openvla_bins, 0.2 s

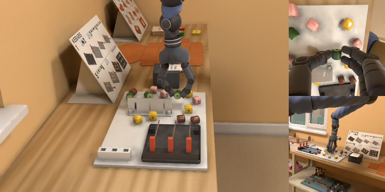R 124 -17 1473, 13 92 38, 96 -3 -26, 22, tips 0 -23 176, 15 21 177, -15 22 177. Base. Camera 651, -4 -91 -40

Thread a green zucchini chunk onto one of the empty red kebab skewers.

120 111 103 129 124 130 12 128 128 128 128 128 128 128 128 128 128 128 128
